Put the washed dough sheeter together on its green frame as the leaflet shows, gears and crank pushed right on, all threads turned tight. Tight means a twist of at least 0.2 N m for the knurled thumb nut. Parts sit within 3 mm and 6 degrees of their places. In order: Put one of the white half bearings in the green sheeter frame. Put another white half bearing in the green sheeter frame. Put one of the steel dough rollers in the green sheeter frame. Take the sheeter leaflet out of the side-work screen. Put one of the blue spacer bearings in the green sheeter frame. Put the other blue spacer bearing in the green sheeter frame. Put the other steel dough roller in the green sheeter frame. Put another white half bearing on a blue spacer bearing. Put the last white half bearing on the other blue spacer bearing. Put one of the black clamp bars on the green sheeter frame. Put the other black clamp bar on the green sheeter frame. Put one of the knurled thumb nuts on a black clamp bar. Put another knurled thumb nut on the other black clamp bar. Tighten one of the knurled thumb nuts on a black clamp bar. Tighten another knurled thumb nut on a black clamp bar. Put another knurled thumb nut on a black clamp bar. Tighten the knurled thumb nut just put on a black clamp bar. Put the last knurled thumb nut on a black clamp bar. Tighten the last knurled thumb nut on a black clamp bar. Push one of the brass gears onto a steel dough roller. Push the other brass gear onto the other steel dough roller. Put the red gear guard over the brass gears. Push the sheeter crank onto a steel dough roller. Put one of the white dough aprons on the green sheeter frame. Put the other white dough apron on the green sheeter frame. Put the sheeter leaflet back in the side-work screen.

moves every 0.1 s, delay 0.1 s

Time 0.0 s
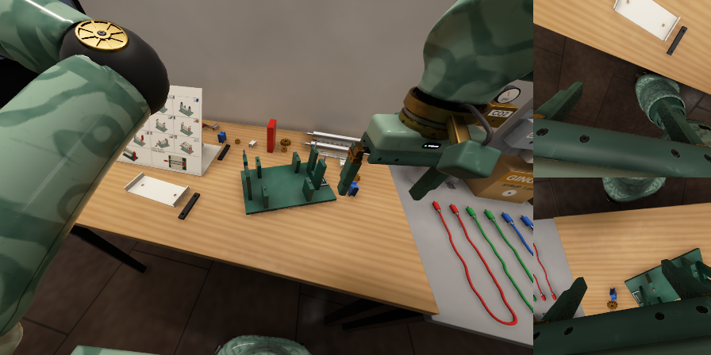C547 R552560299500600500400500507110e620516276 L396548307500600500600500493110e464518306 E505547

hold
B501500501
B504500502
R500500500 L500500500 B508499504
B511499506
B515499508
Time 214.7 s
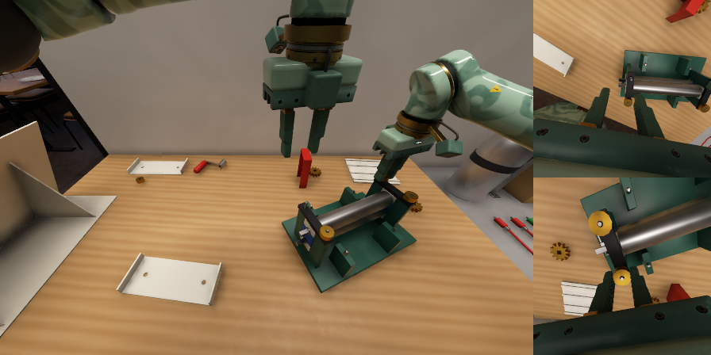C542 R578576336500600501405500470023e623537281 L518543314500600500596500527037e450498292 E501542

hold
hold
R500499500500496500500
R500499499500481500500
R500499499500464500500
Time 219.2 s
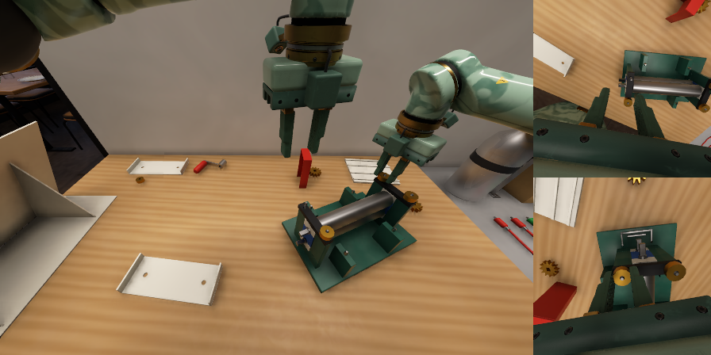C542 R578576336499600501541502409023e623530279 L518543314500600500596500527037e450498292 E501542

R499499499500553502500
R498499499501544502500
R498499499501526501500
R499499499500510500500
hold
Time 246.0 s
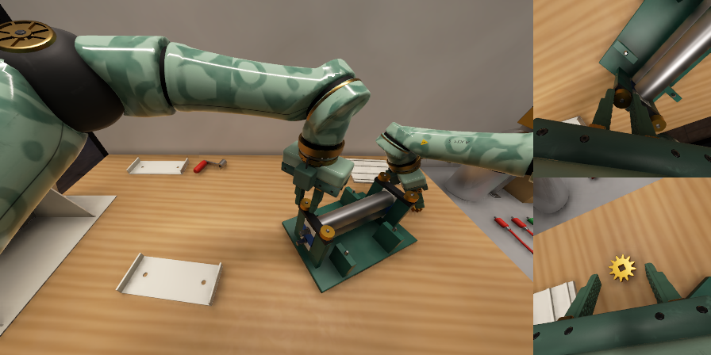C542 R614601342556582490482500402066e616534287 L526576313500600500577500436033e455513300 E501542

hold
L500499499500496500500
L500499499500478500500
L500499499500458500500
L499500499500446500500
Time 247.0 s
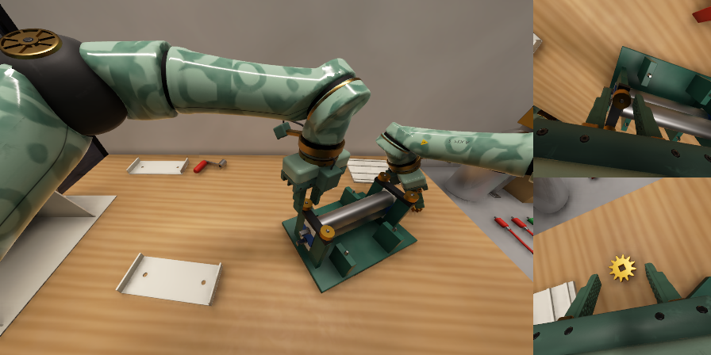C542 R614601342556582490482500402066e616534287 L526576313500600500582500557033e455515300 E501542

L500499499500439500500
L500500499500439501500
L500500499500439501500
L500500499500439501500
L499499500500439500500
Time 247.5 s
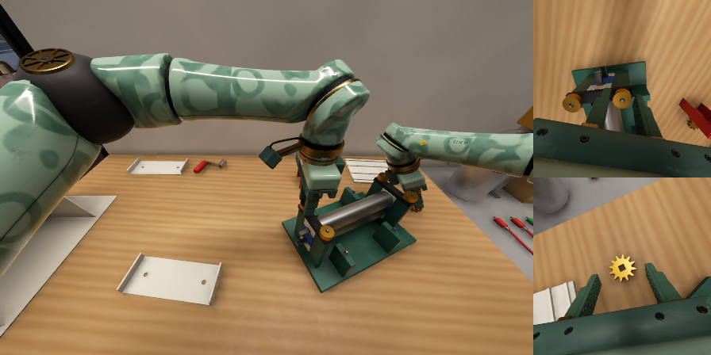C542 R614601342556582490482500402066e616535287 L526577313500600499484501599033e455518301 E501542

L499499500500439500500
L500500499500439501500
L500500499500440501500e502510503
L500499499501443501500
L500499500500449501483
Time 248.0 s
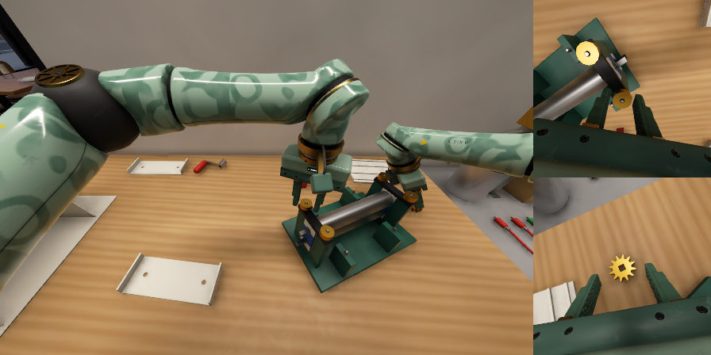C542 R614601342556582490482500402066e616534287 L526576313500600500404500529033e454522303 E501542

L500499499500468500500
L500500499500488500500
hold
L500500499500504500500
L500500499500522500500
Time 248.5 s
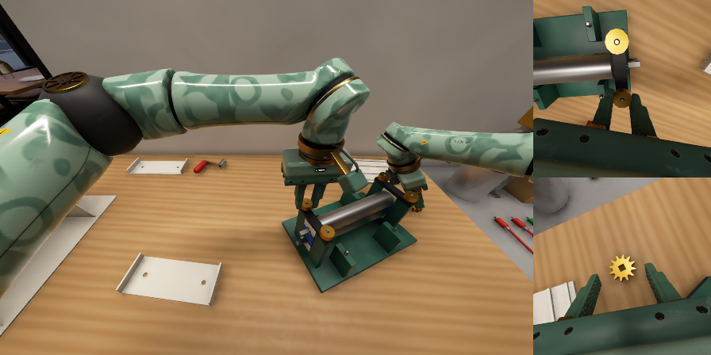C542 R614601342556582490482500402066e617535287 L526576313500600500400500491023e454524303 E501542

L500500499500542500490
L500500499500555499500
L500500499500559499500
L499500499500561499500
L499500499500561499500
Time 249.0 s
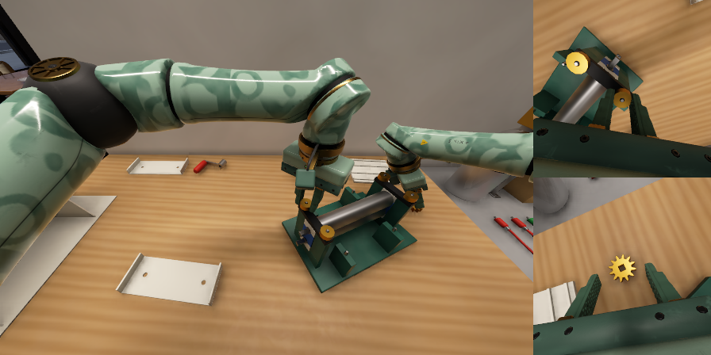C542 R614601342556582490482500402066e616535287 L526576313500600500428500569023e454520302 E501542

L499500499500561499500
L499500499500561499500
L499500499500561499500
L499500500500561499500
L499500500500560500500
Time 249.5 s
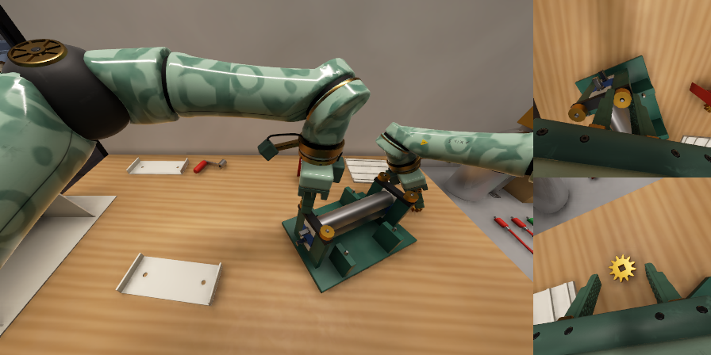C542 R614601342556582490482500402066e616535287 L526576313500600500532500595023e454517301 E501542

L499500500500560500500
L499499500500561499500
L499499500500561499500
L499499500501561499500
L500499500501561499500
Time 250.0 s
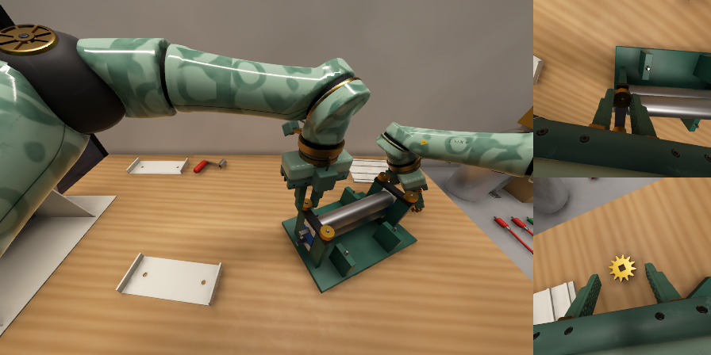C542 R614601342556582490482500402066e616535287 L526576313500600499599500514023e455514300 E501542

L500499500500558499500
L500499500500551499500
L500499500500532499500
hold
hold
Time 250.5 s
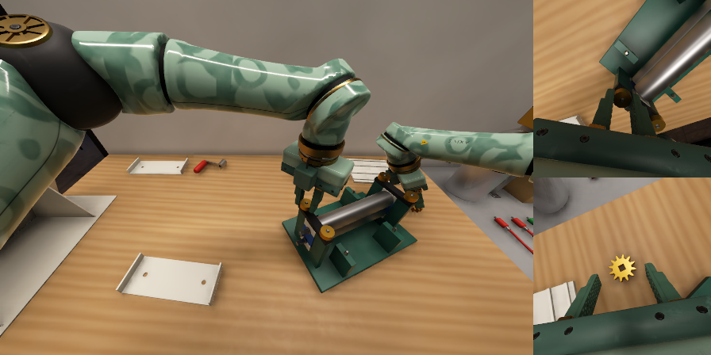C542 R614601342556582490482500402066e616535287 L526576313500600500577500436023e455512299 E501542

hold
L500499500500500499510
hold
hold
L500500499500500500500
L500500499500488500500
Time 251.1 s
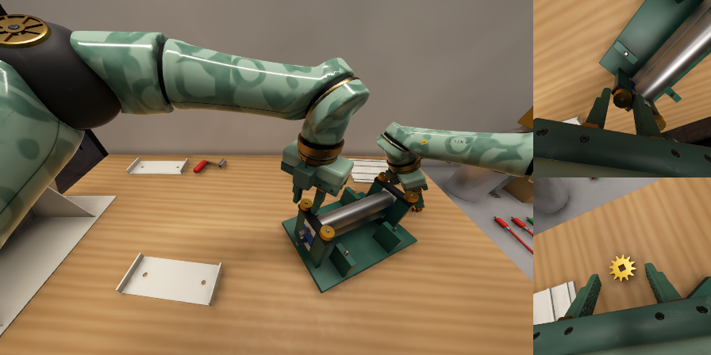C542 R614601342556582490482500402066e616535287 L526576313501600500577499436033e455512299 E501542

L500500499500468501500e500504502
L500499500500451501500
L500499500500442500500
L500499499500440500500
L499500499500439500500
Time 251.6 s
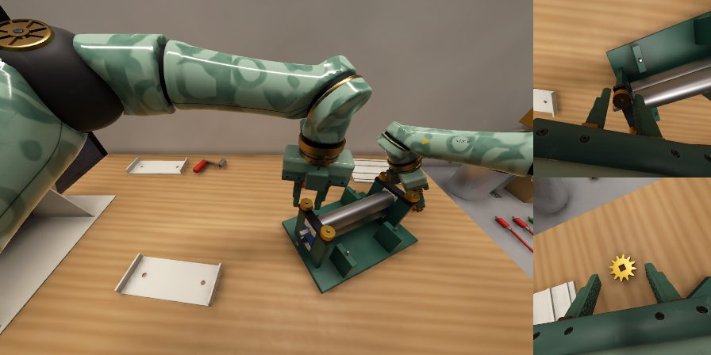C542 R614600342556582490482500402066e617534286 L526576313500600500600500494033e455513299 E501542

L500500499500439501500
L500500499500439501500
L500499499500439500500e499508503
L500499500500439500500
L499500500500439500500
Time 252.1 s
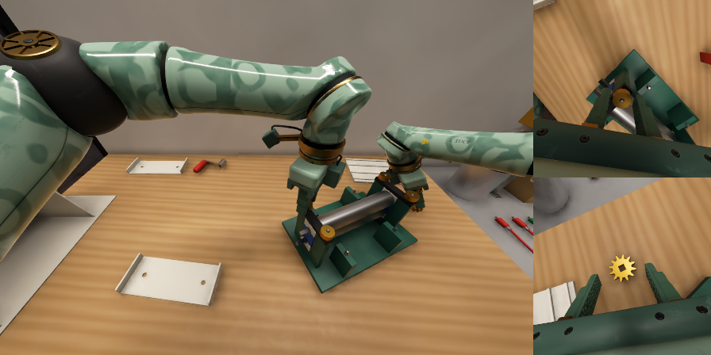C542 R614601342556582490482500402066e616534286 L526576313500600500549500587033e455516301 E501542

L500500499500439501500
L500500499500439501500
L500500499501440501500
L500499499500440500500
L500499499500439500500
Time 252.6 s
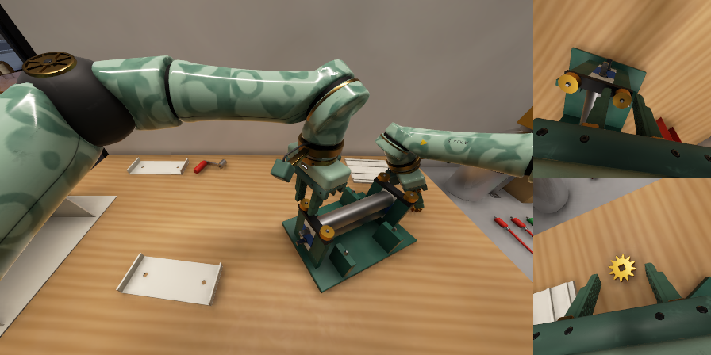C542 R614601342556582490482500402066e616535287 L526577313500600499452501588033e454519302 E501542

L500500500500441501500e501511503
L500500500500444501500
L500499499500457500483
L499499499500479500500
hold
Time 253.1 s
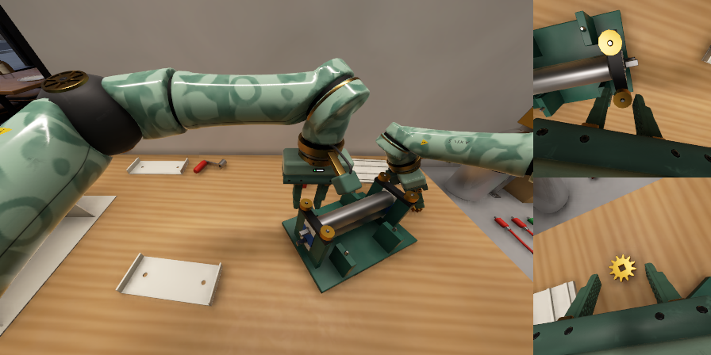C542 R614601342556582490482500402066e616534286 L526576313501600500400501496032e454523303 E501542

hold
L500500499500512500500
L500500499500533500500
L500500499501550500490
L500500499501558500500
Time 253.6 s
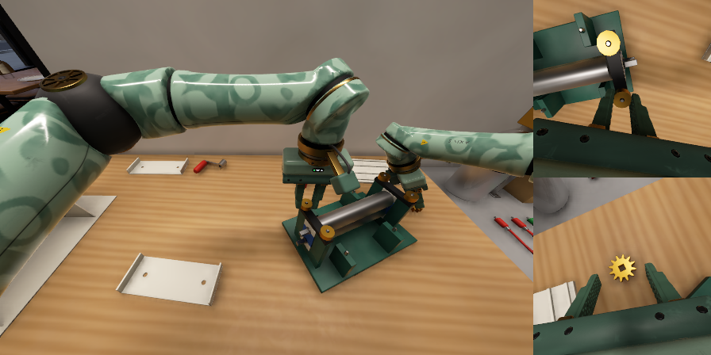C542 R614601342556582490482500402066e616535287 L526576313501600499400501503023e454523303 E501542

L500500499500560500500
L500500499500560499500
L499500499500561499500
L499499499500561499500
L499499500500561499500
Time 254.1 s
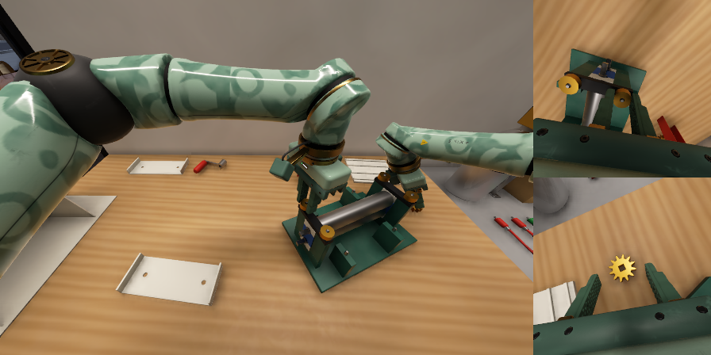C542 R614601342556582490482500402066e616535287 L526576313500600500455500589023e454518301 E501542

L499499500500561499500
L499499500500561499500
L500499500500561499500
L500499500500561499500
L500499500500561499500
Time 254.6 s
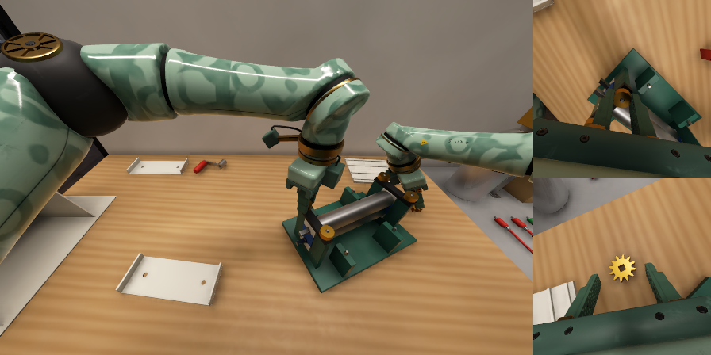C542 R614601342556582490482500402066e616534287 L526576313500600499561500579023e455515300 E501542

L499499500501560499500
L500499500501561499500
L500499500500559499500
L500499500500556499500
L500499500500542499500
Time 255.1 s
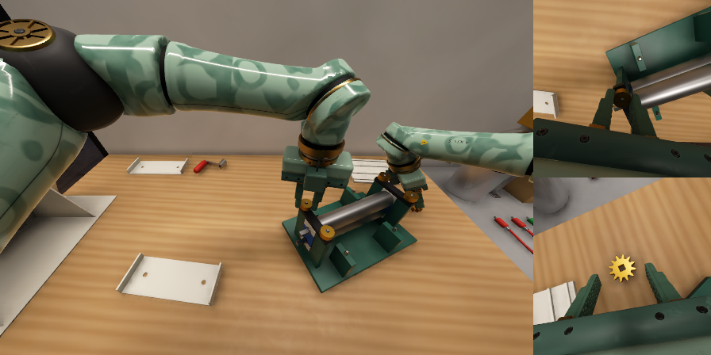C542 R614601342556582490482500402066e617535287 L526576313500600500595500470023e455513300 E501542

L500499500500521499500
hold
hold
L500499500500500499510
hold
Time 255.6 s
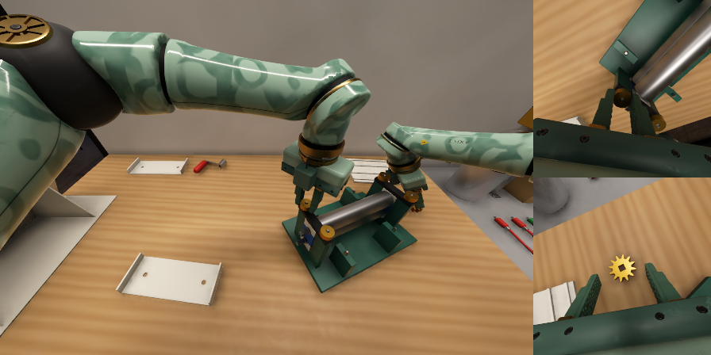C542 R614601342556582490482500402066e616534287 L526576313500600500577500436023e455512299 E501542

hold
hold
L500500499500497500500
L500500499500481500500
L500499499500463501500
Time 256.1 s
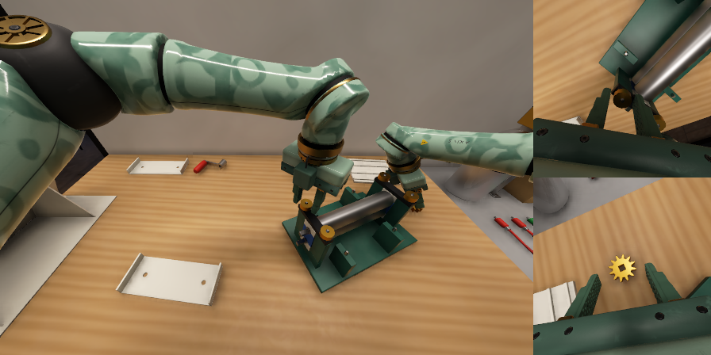C542 R614601342556582490482500402066e616535287 L526576313501600500578499437033e455513299 E501542

Re500501500 L500499499500450501500e500505502
L500499499500443500500
L499500500500439500500
L499500500500439501500
L500499499500439501500
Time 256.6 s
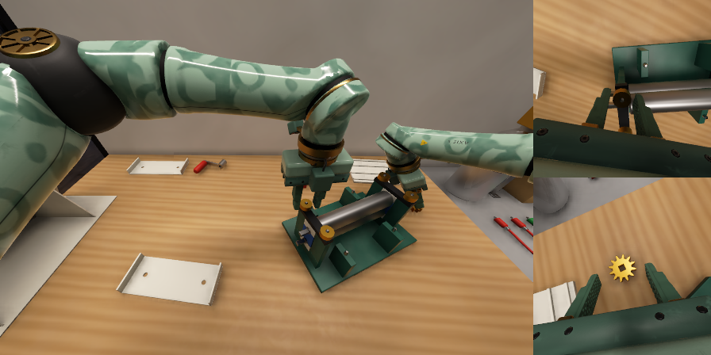C542 R614601342556582490482500402066e617535287 L526577313500600500598500522033e455515300 E501542

L501499499500439500500
L500500499500439500500
L499500500500439500500
L500500499500439501500e499506502
Re499496500 L500499499500439501500
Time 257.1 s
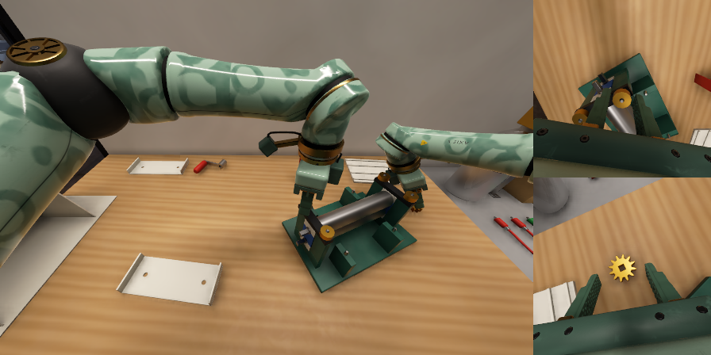C542 R614601342556582490482500402066e617535287 L526577313501600499523500597033e454516301 E501542

L500499499500440501500
L499499499500439500500e498509503
L500500500501439501500
L500500500500439501500
L500500499500439501500
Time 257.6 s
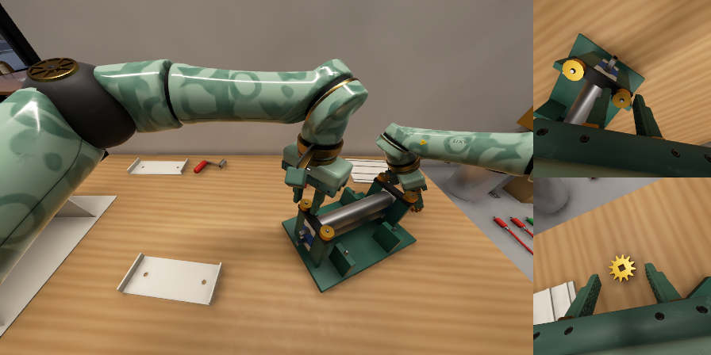C542 R614601342556582490482500402066e616534287 L526577313501600499430501571033e454521302 E501542

L500499499500439500500
L500500499500439501500
L500500499500440501500
L500499499500445501500
L499499500500454500483e499509502
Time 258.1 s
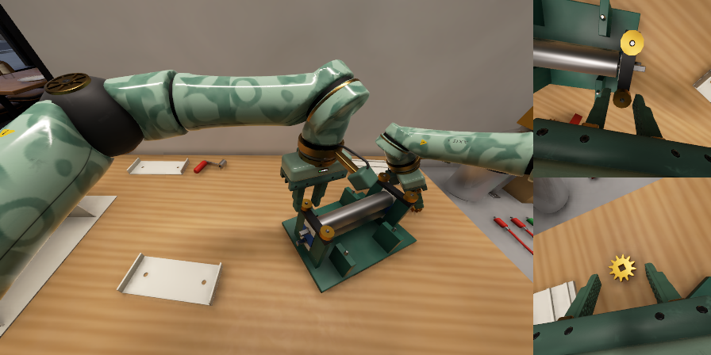C542 R614601342556582490482500402066e616534287 L526577313500600499409500458033e454524303 E501542

L499500500500473500500
hold
L500500499
L500500499500502500500
L500500499500513500490
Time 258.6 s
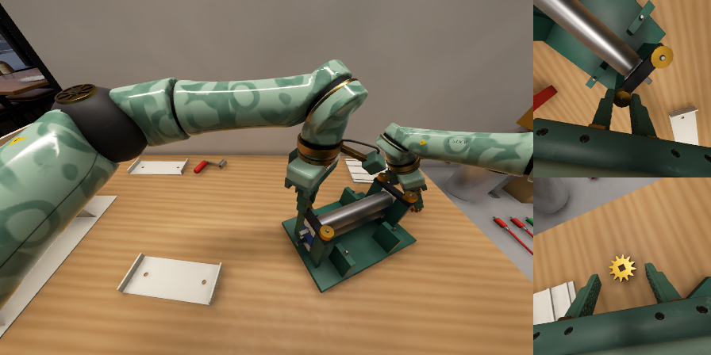C542 R614601342556582490482500402066e616534287 L526577313501600500436500423023e454527304 E501542

L500500499500526500500
L500500499500542500500
L500500499500554500500
L500500499500560499500
L500500499500561499500
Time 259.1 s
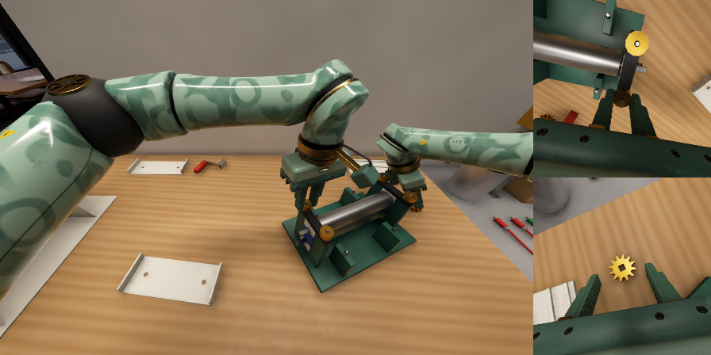C542 R614601342556582490482500402066e616534287 L526577313500600499404500471023e454524303 E501542

L500500499500561499500
L500500499500561499500
L500500499500561499500e500496499
L499500499500561499500
L499500499500561498500
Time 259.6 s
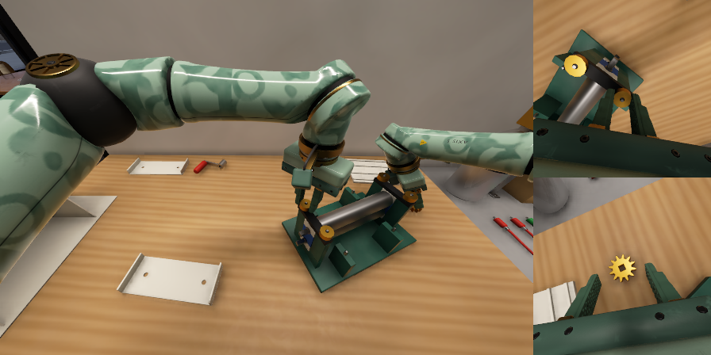C542 R614601342556582490482500402066e616534287 L526577313499600500432500573023e455519302 E501542

L499500499500561499500
L499500499500561499500
L499500500500561500500
L499500500500561500500
L499500500500558500500
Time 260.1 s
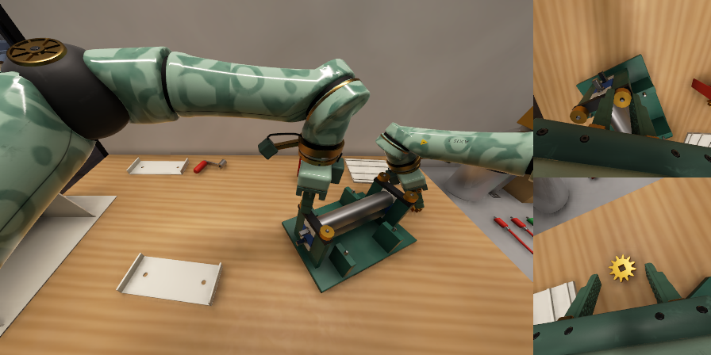C542 R614601342556582490482500402066e616534287 L526577313500600500537500593023e455516301 E501542

L499500500500548499500
L499499500500536499500
L499499500500520500500
hold
hold
